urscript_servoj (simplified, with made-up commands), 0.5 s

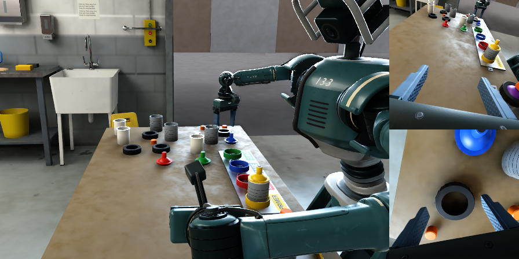R joints 91 110 -100 96 -91 82 -139, 248 -613 45, 0 1 -100, 82 58 1, 85. L joints 68 73 -74 75 -25 87 -96, 448 336 161, -1 -94 -34, -100 1 0, 82. Torso joints 388. Base. Camera 509 903 490, -8 -95 -29, -100 8 1
right: servoj([1.5964, 1.9174, -1.7432, 1.6834, -1.5878, 1.4241, -2.4212])
right: rq_move(58)
left: servoj([1.1807, 1.2761, -1.2834, 1.3165, -0.4281, 1.5192, -1.6701])
left: rq_move(66)
set_torso([0.388])
set_base([0.000, 0.000, 0.0000])

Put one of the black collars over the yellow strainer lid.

right: servoj([1.5684, 1.8868, -1.8093, 1.6486, -1.5802, 1.3295, -2.4257])
set_base([0.000, 0.000, -0.0002])
